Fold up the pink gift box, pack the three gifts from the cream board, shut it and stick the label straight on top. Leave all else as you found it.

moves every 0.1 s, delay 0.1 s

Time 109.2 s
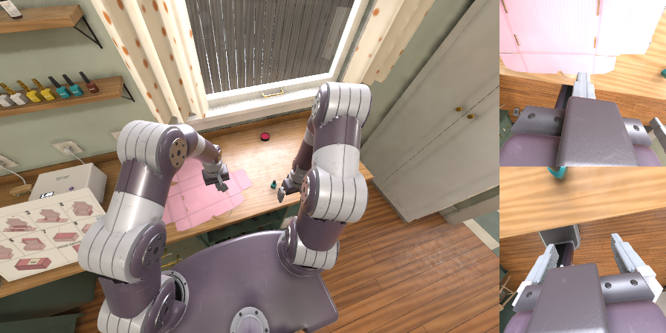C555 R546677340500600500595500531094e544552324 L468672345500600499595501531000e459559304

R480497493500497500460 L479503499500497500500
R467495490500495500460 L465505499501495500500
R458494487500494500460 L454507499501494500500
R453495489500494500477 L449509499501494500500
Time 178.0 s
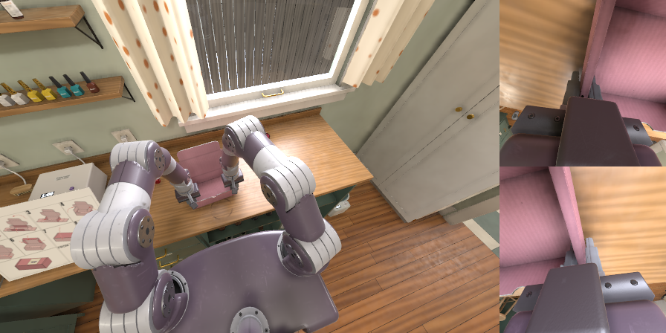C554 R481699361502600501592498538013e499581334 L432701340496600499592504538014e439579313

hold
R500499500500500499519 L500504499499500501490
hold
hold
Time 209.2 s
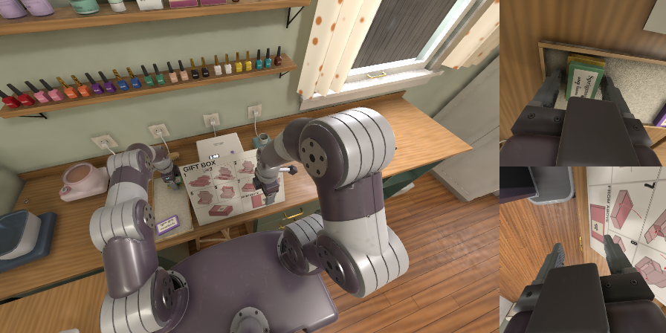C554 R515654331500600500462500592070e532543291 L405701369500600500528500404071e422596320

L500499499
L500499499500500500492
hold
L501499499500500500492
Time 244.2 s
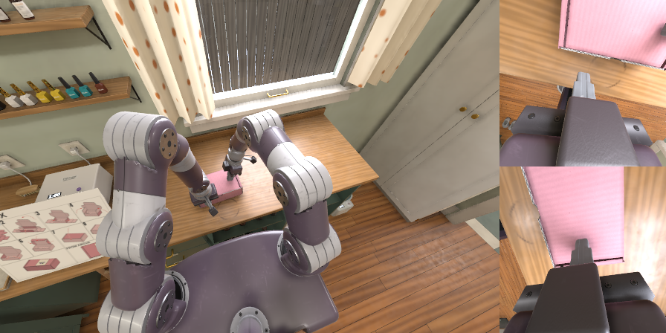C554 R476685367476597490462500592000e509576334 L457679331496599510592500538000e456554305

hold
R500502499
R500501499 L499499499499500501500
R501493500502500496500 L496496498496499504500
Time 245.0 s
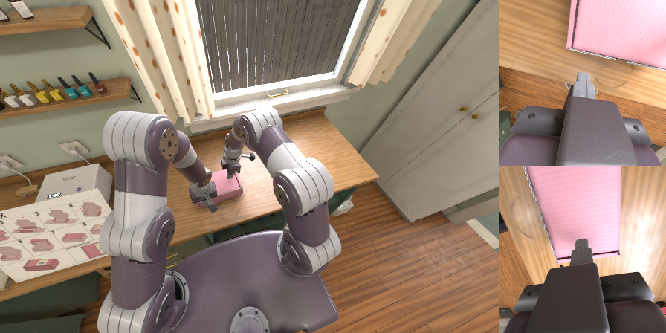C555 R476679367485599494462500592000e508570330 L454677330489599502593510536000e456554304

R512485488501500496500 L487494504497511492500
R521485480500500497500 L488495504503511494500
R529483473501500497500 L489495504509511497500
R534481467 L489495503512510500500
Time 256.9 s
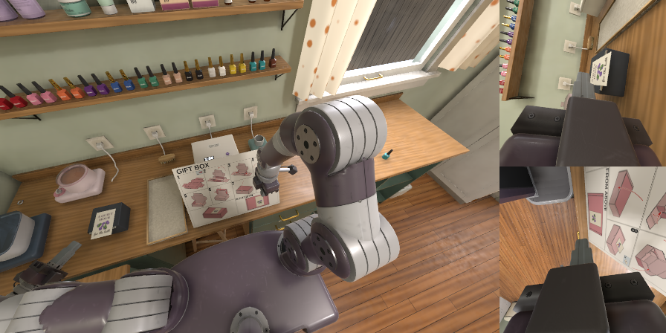C554 R515656332500600500462500592000e531542296 L347671289536511593504599487000e368610240

L503507501501500500530
L505517503502500501500
L506523505503500501500
L506525507503500501500
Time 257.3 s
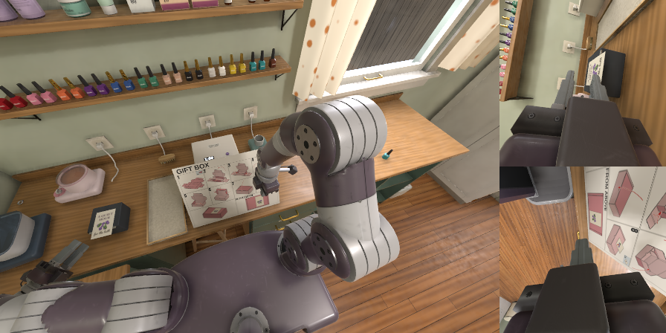C554 R515656332499600500462500592000e531542296 L348676290536509593503599489030e368614240

L507521510502500501500
L507514512502500501500
L507508513
L507504513
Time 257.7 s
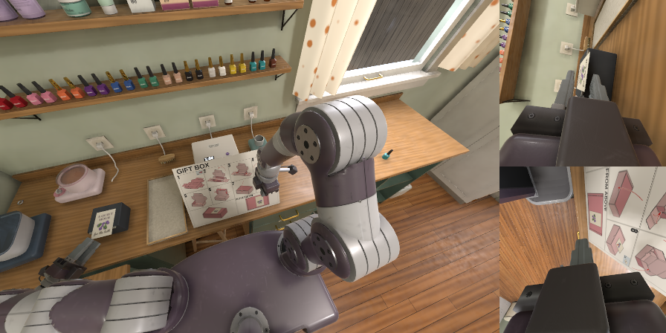C554 R515656332500600500462500592000e531542296 L351685296536506593502600493030e369625244

L506500512
L505499510
L503499506
L502499502501500500500
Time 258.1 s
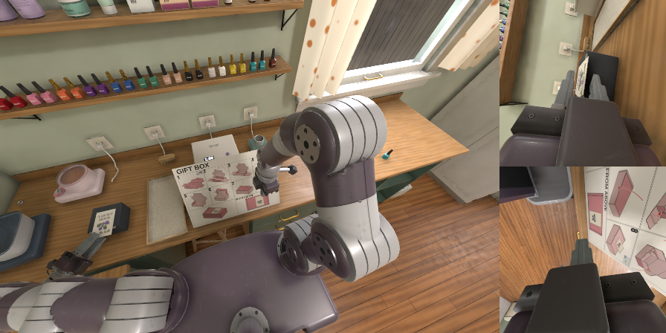C554 R515656332500600500462500592000e531542296 L352685300536506593502600493030e369624246

hold
hold
L501499499500500500470
hold
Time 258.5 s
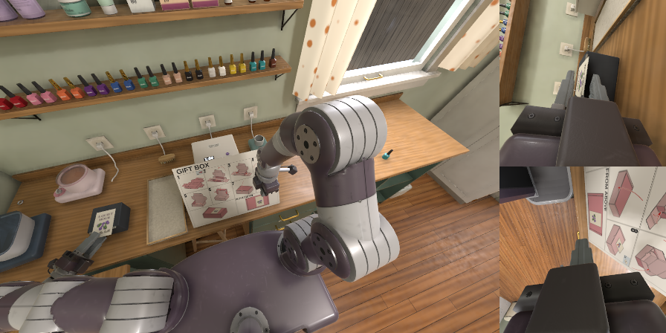C554 R515656332500600500462500592000e531542296 L352685300536505593502600493030e369624247

hold
hold
L501498500
L501493500
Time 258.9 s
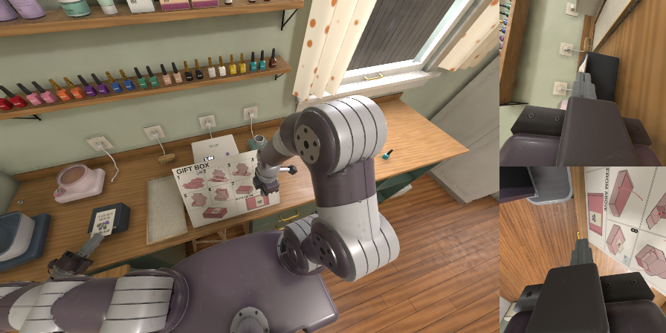C554 R515656332500600500462500592000e531542296 L352685300536505593502600493000e369624247

L501488500
L501484500
L502482499
L502480499
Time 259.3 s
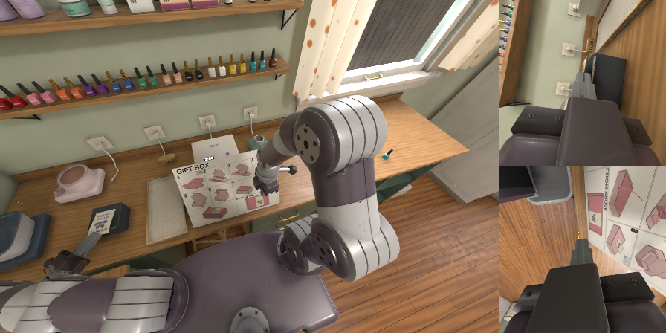C554 R515656332500600500462500592000e531542296 L352680300536506593502600493000e369619247

L501481500
L501487500
hold
hold
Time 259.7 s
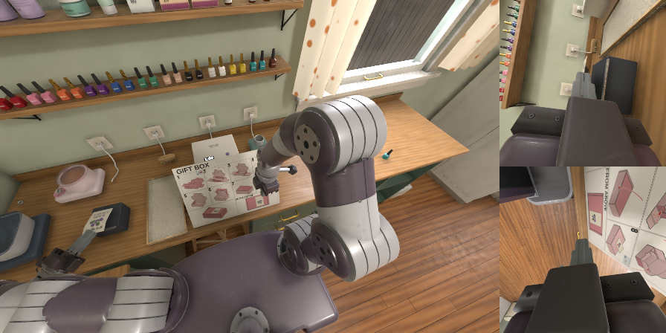C554 R515656332500600500462500592000e531542296 L352674300536506593502600493000e368612247

hold
L507490502
L514481505
L520472508
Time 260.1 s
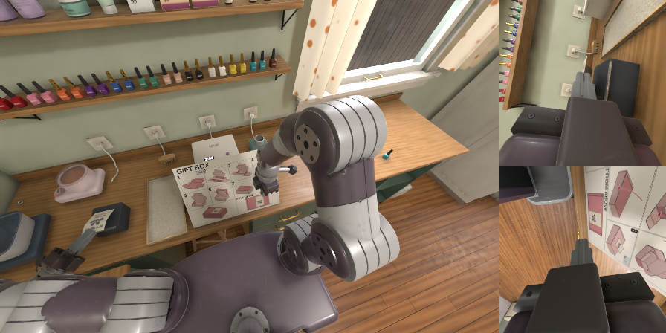C554 R515656332500600500462500592000e531542296 L354671301536505593502600493000e368610247

L524464511500499500500
L527460512
L529459512500500500500
L529458512
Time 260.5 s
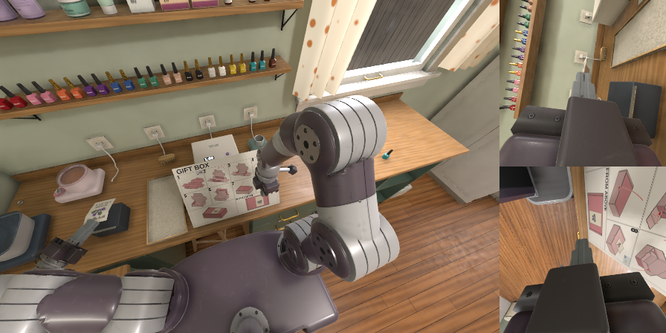C554 R515656332500600500462500592000e531542296 L364656306534506594502600493000e371591250

L530458512
L532460513501500500500
L534464515
L537468516500500500500
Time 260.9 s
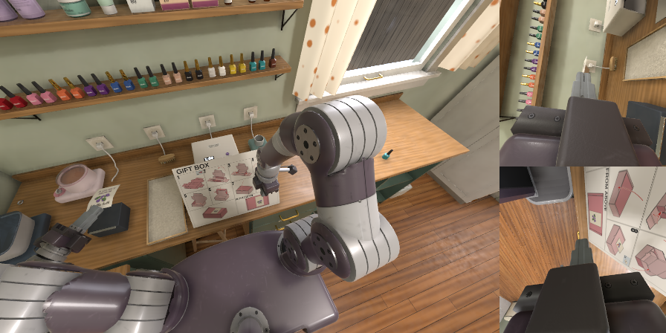C554 R515656332500600500462500592000e531542296 L377639312533506594502600493000e379572254

L541473518500499500500
L544481519
L546487520501500500500
L547493520501500500500
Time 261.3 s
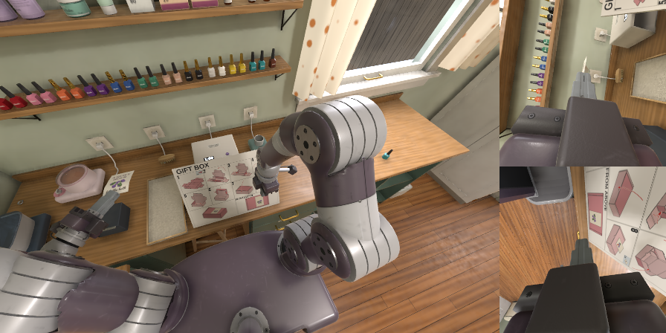C554 R515656332500600500462500592000e530542296 L394629320531506595502600493000e390558260

Re500500499 L548496520500499500500e514493526
L548497520500499500500e518496528
Re500499502 L547498520501499500500e526499528
L548498521
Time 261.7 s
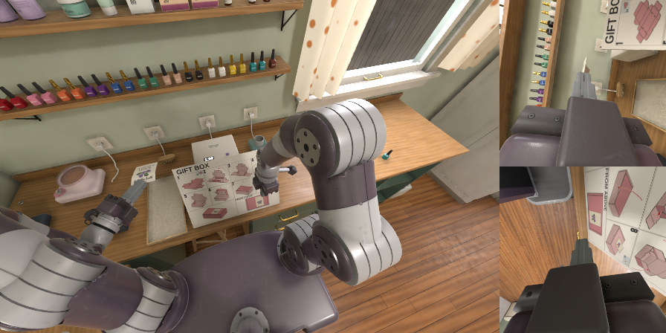C554 R515656332500600500462500592000e531542295 L415627329529506595502600493000e398554271

L548497521500499500500
L548498520
L548497519500499499500
L546497518501499499500
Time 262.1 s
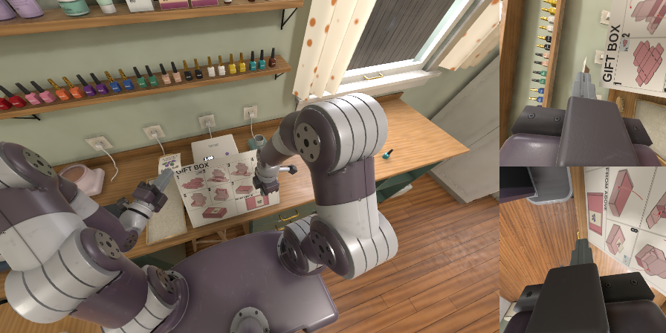C554 R515655332500600500462500592000e530541296 L435626339528506596502600493000e413554285

L543497518501499500500
L535498514500499500500
L526498509500499500500
L514499504
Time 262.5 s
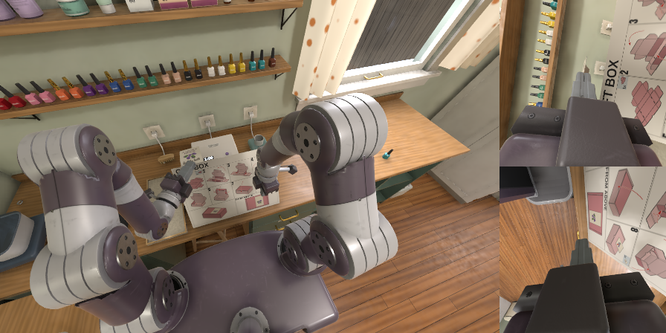C554 R515655332500600500462500592000e530541295 L451625346526506596502600493000e432554296

Le511498482
L500499499
hold
hold
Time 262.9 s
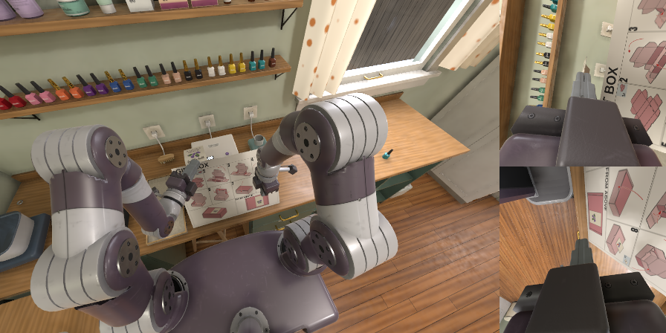C554 R515655332499600500462500592000e530541296 L454625347526506596502600494000e438553296

B500497500
B500491500
B500483500
B500477500
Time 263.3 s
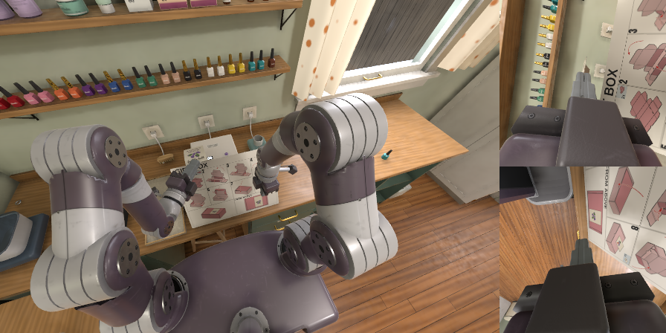C554 R516655332500600500462500592000e530541296 L454625347526506596503600494000e438553296

B500470500
B500464500
B500458500
B500453500
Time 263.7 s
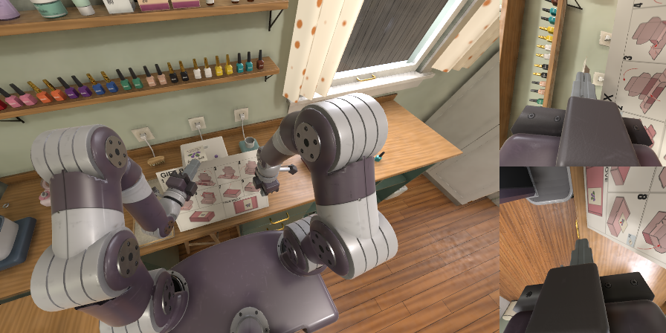C554 R515655332500600500462500592000e528541295 L454625347526506596502600493000e436553295

B500449500
B500444500
B500440500
B500437500
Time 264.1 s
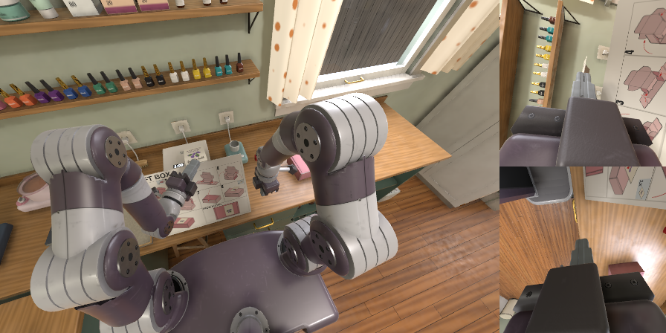C554 R515655332500600500462500592000e527541295 L454625347526506596502600493000e435553295

B500433500
B500431499
B500430499
B500429500
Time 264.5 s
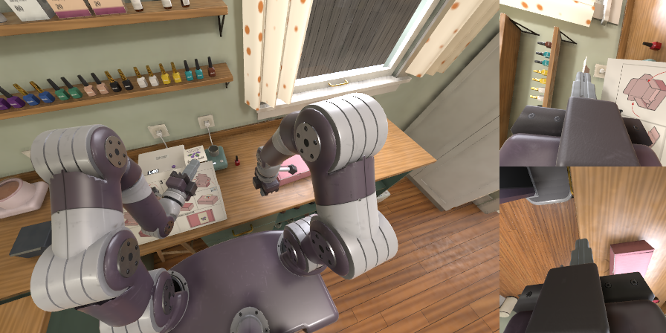C554 R515655332500600500462500592000e526541294 L454625347526506596502600493000e434553295

B500429500
B500429500
B500430500
B500431500
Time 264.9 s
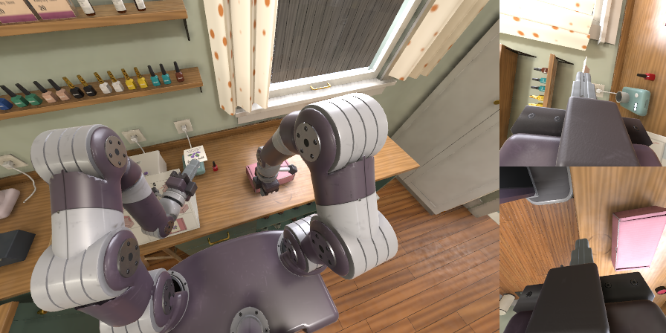C554 R515655332499600500462500592000e530541296 L454625347526506596502600493000e437553296

B500434500
B500437500
B500441500
B500446500
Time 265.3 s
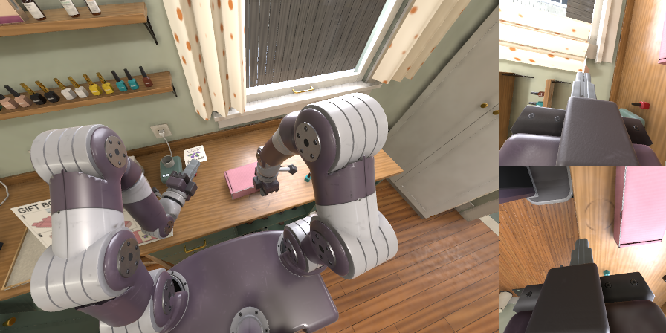C554 R515655332499600500462500592000e526541294 L453625347526506596502600493000e434553295

B500450500
B500454500
B500460500
B500466500
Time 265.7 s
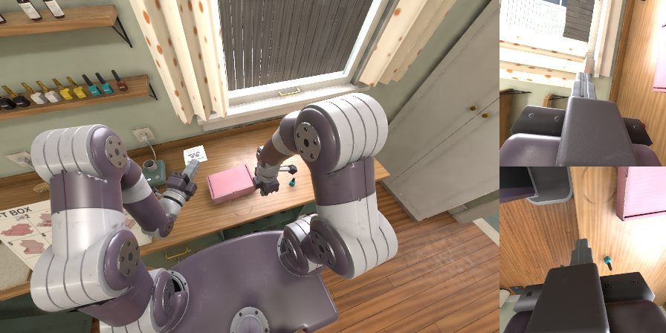C554 R515655332499600500462500592000e527541295 L453625347526506596502600493000e435553295

B500472500
B500479500
B500485500
B500492500
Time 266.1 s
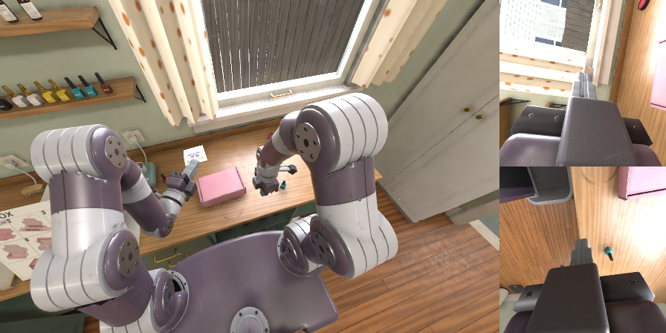C554 R514655332499600500462500592000e528541295 L453625347526506596502600493000e436553295

hold
hold
R493503508 L503509498
R489507519500500501500e490505525 L510520499e509522515
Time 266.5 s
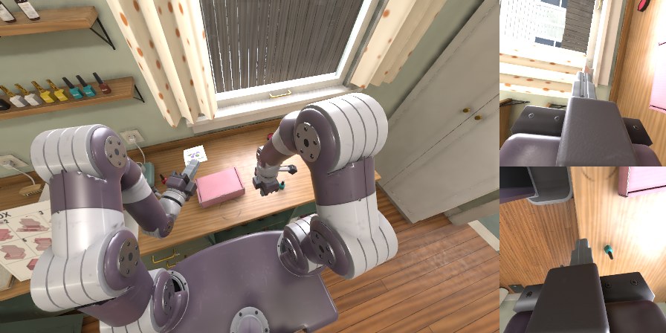C554 R515655333499600500462500592000e530541296 L454625347526506596502600494000e438553296

R486510527 L516530501
R484512531499501502500 L519538500
R482512532 L520543499
R481511533500501502500 L521544498
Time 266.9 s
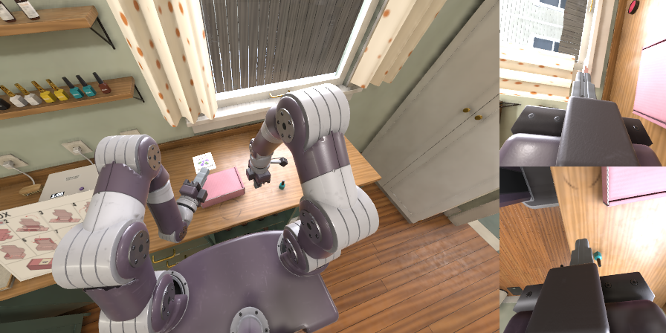C554 R508660345498600498463501593000e525545307 L461640347526506596502600494000e443567305

R481511532 L521544498500501499500
R481511531500501502500 L520545499
R481512532 L516544503
R481512533500500502500 L511541507
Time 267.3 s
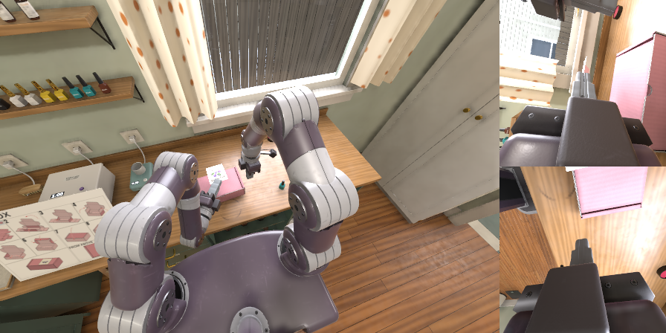C554 R499665359496600497464501593000e519553320 L469660347527505596503600494000e456590314

R480512532500500503500 L506534509
R481511532 L503525508
R483509527501501502500e495512512 L501512504e494501462
R486507521 L500503500
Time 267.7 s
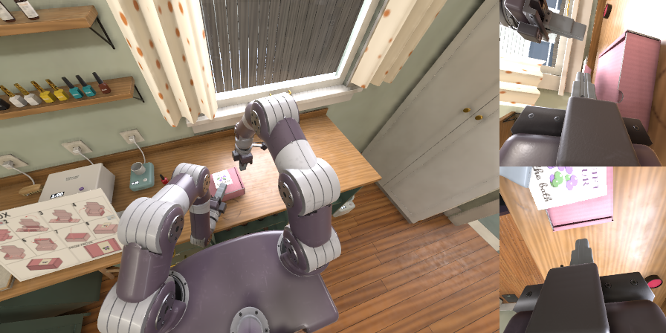C555 R491671373493600496464501593000e515563330 L472674351527505596503600494000e461605315

R492503511
hold
hold
hold
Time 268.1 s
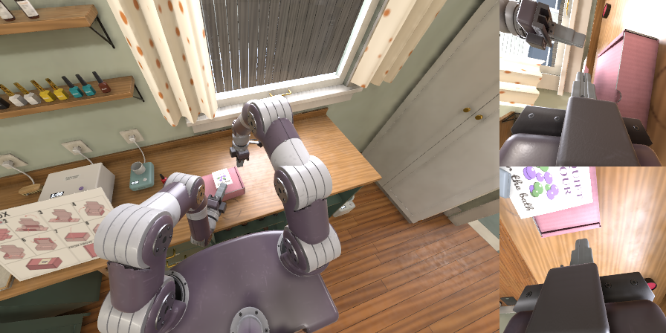C554 R488672378492600497464500593000e513566334 L472673351527505596503600494000e459603306

hold
hold
L500499498
R499498499
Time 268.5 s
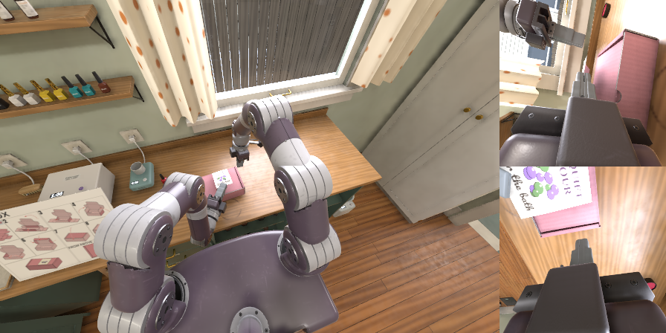C555 R488672378492600497464500593000e513566334 L472674351527506596503600493000e459603306

hold
R500499499
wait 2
R491501496 L500507498
R481504493 L500515498499500499500
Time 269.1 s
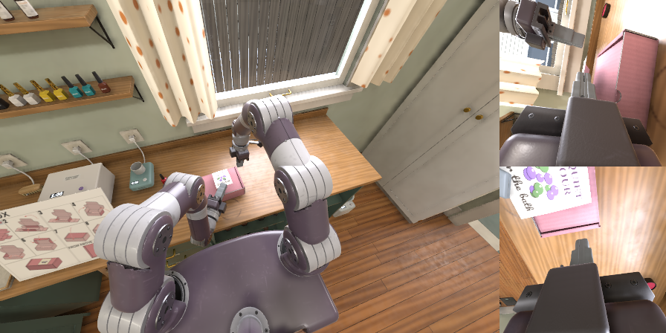C555 R488672378492600497464500593000e513566334 L472674351527506596503600493000e459603306

R475506493 L499517499498500499500
R473506492500500499500 L499515499497500499500
R472506491 L500509498
R473507491 L500502498
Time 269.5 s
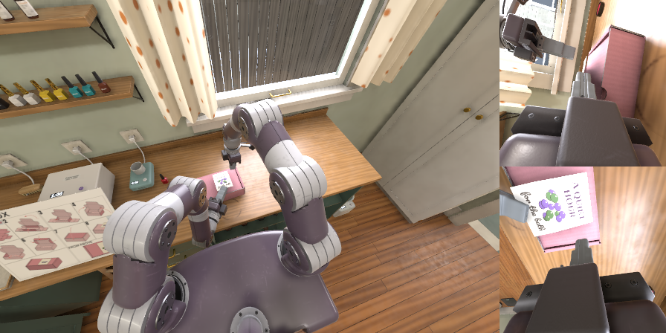C555 R478674375493600497464500593000e506569333 L472681351527508596504599491000e459609307

R477509492
R480512493
R485514494
R490514496
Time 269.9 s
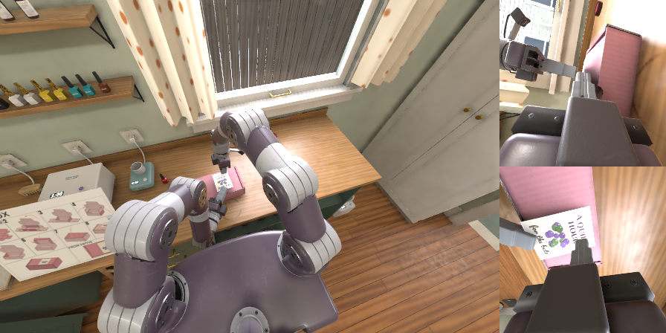C554 R467679372494600497464501593000e500574333 L472681351527508596504599490000e459609307

R496511497
R499506498
R500505499
R500505499
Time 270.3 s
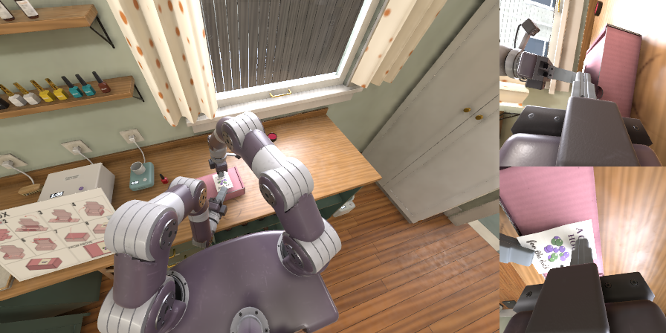C555 R465684371493600497464501593000e497578333 L472681350527508596504599490000e459609307

hold
hold
L500498499500500500513
L500497498
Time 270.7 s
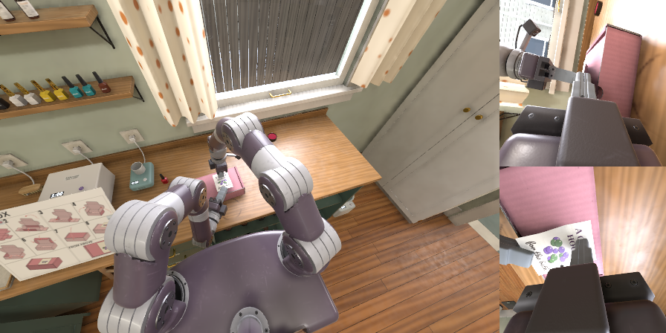C554 R464684372493600497464500593000e497578334 L472681351527508596504599490000e459609307

L499497493501502500500
L497498488501505500500
L494497486500508500500
L491495484500510501500
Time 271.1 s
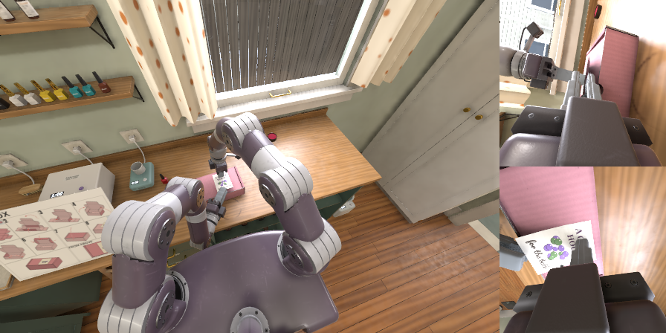C554 R464684372493600497464500593000e497578334 L471681348530508595504599490013e456609307

L487490484500513500500
L483485485500516500500
L478481485501516500500
L475479484501513500500
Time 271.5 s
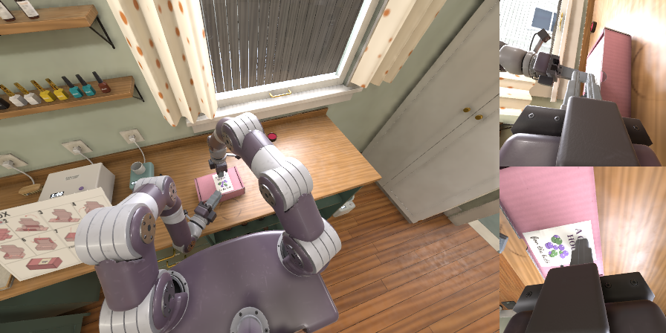C554 R464684372493600497464500593000e497578334 L466676342547509588502599489013e435604305

L471478484500508501500
R501504499 L469478486500504501500
L474480489
L480485493
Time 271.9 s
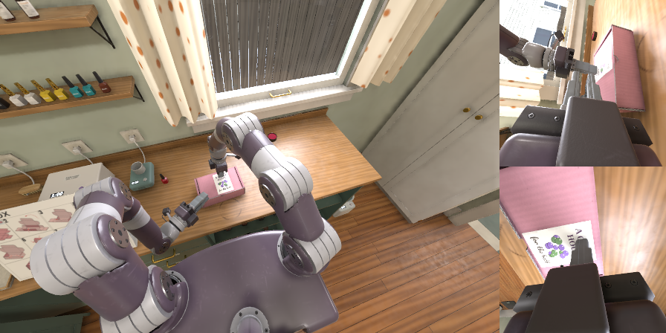C554 R465684372493600497464500593000e497578334 L454667335557509582500599489013e415594296

L489491497
hold
hold
hold
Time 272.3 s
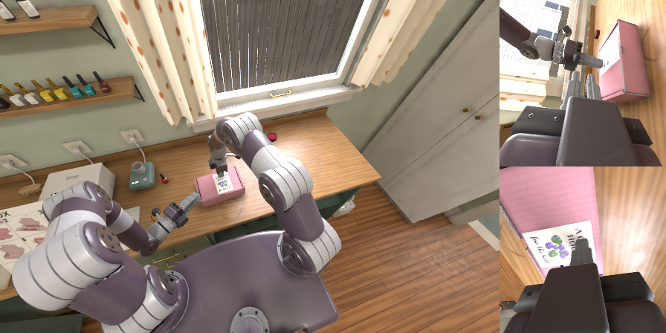C554 R465684372493600497464500593000e497578334 L448663333558508581500599490013e410590291

hold
hold
L501500500
L501500501
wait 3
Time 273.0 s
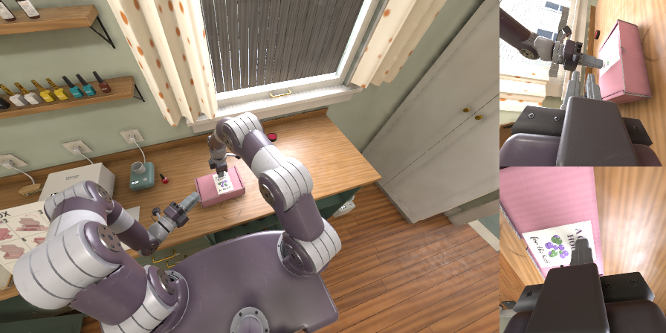C554 R465684372493600497464500593000e497578334 L449663334558508581500599490013e410590291

R501497498 L501499500500500500540
R501492497 L501499500500500500540
R503491492 L501499499500500500540
R507494485 L501499498500500500540
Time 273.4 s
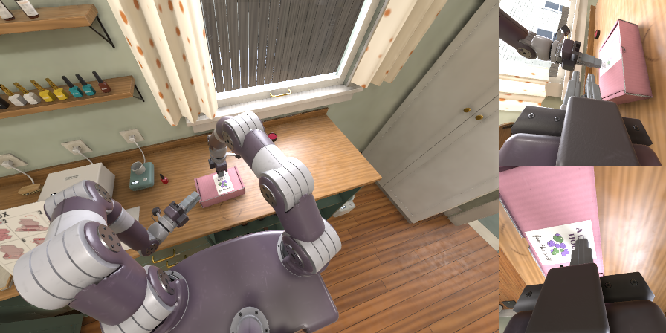C555 R465682371493600497464500593000e498577333 L449663333558508581500599490013e411590291

R508496481 L501499498500500500540
R508499480 L501499499500500500538
R506504485
R504507493
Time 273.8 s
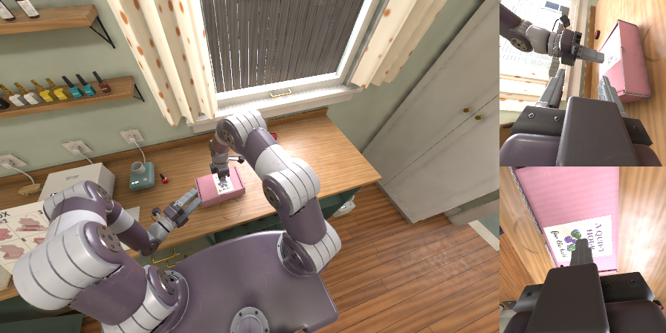C554 R468682363493600497464500593000e499572330 L449663333558508581501599490059e410590291

R502508498
R501507499
R501504499
hold
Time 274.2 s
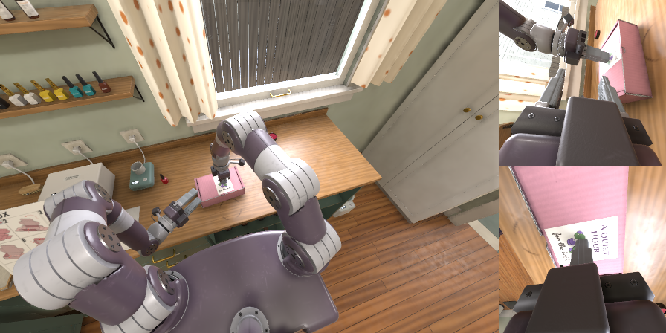C554 R468685362493600497464500593000e498573330 L449663333558508581501599490059e410590291

hold
hold
R501495498
R502489496
R505490490
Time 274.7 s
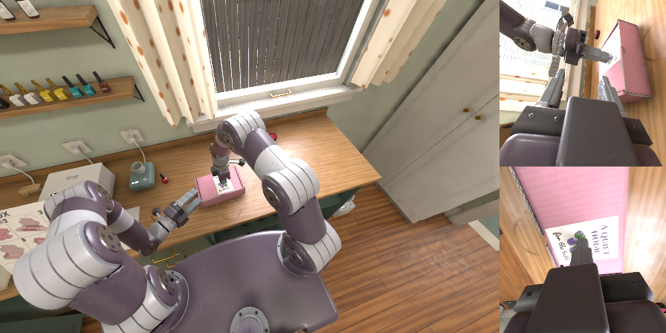C554 R468684362493600497464500593000e498573329 L449663333558508581501599490059e410590291

R508495482
R508499479
R507502481
R505505489
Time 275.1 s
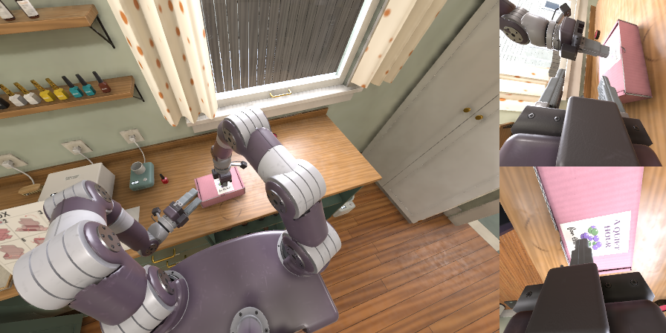C554 R471682356493600497464500593000e500568326 L449663333558508581501599490059e410590291

R503508496
R501508500
R501506500
hold
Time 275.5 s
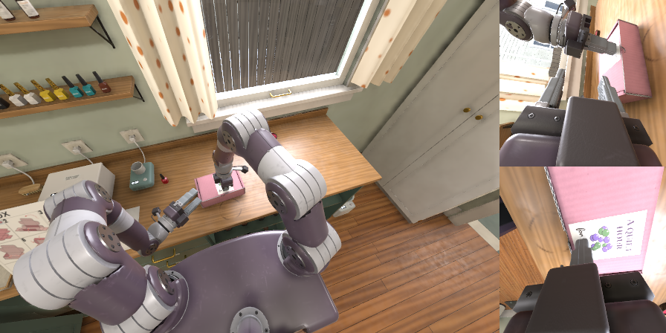C554 R472685353493600497464500593000e499569326 L449663333558508581501599490059e410590291

hold
hold
R501501499
R501496499
R501490499
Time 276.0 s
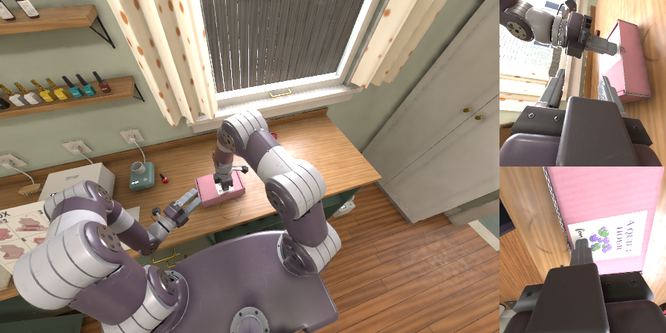C554 R472685353493600497464500593000e499570326 L449663333558508581501599490059e410590291

R501483499
R501479499
R501486499
R501495499
